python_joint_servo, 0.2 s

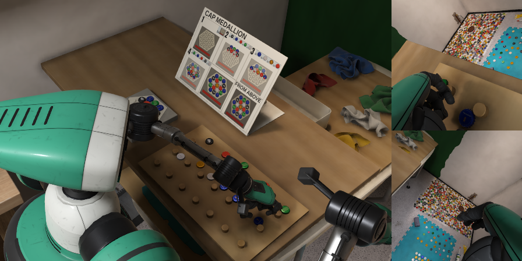R joints 34 107 13 103 106 -87 16, 409 -422 1225, 0 0 -100, 100 0 0, 96, tips 15 -12 123, 21 106 124, 4 106 125, -13 107 122, -28 104 102. L joints 80 13 -80 99 43 -79 58, 479 -120 890, -3 1 -100, -90 44 3, 23, tips 16 -20 106, 17 -73 107, 6 -44 74, -10 -40 66, -22 -39 59. Torso joints 222. Base. Camera -70 -586 1914, 41 58 -70, 82 -57 0
right.servo_j([0.591, 1.861, 0.228, 1.791, 1.851, -1.520, 0.277])
right.gripper.move(0.096)
right.move_thumb(0.015, -0.012, 0.123)
right.move_index(0.021, 0.106, 0.124)
right.move_middle(0.004, 0.106, 0.125)
right.move_ring(-0.013, 0.107, 0.122)
right.move_little(-0.028, 0.104, 0.102)
left.servo_j([1.395, 0.222, -1.391, 1.726, 0.753, -1.381, 1.014])
left.gripper.move(0.023)
left.move_thumb(0.016, -0.020, 0.106)
left.move_index(0.017, -0.073, 0.107)
left.move_middle(0.006, -0.044, 0.074)
left.move_ring(-0.010, -0.040, 0.066)
left.move_little(-0.022, -0.039, 0.059)
torso.move(0.222)
base.move(0.000, 0.000, 0.000)

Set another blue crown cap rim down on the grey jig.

left.servo_j([1.390, 0.211, -1.397, 1.720, 0.739, -1.381, 1.026])
left.move_thumb(0.016, -0.020, 0.107)
left.move_little(-0.021, -0.039, 0.059)
